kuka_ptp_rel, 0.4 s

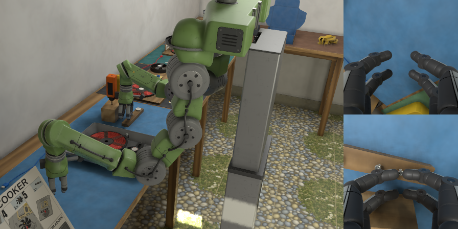R joints 19 5 43 50 139 121 16, 529 -348 22, 0 0 -100, -25 97 0, 4, tips 19 -10 130, 18 11 130, -18 10 130, -18 -11 130. L joints 25 -1 24 97 136 150 51, 476 308 94, 20 -21 -96, -61 74 -29, 30, tips 19 23 147, 18 -23 147, -18 -23 146, -18 23 147. Torso joints 737. Base. Camera -193 1188 925, 27 -85 -46, -94 -33 6

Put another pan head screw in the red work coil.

R: PTP_REL {A1 0.00, A2 0.05, A3 -0.04, A4 -0.04, A5 0.01, A6 -0.02, A7 0.01}
R: GRIP(5.0)
R: SET_thumb({thumb_x 0.0, thumb_y -0.9, thumb_z 0.5})
R: SET_index({index_x 0.0, index_y 0.2, index_z 0.5})
R: SET_middle({middle_x 0.0, middle_y -4.0, middle_z 0.1})
R: SET_ring({ring_x 0.0, ring_y 4.7, ring_z 0.0})
L: GRIP(29.6)
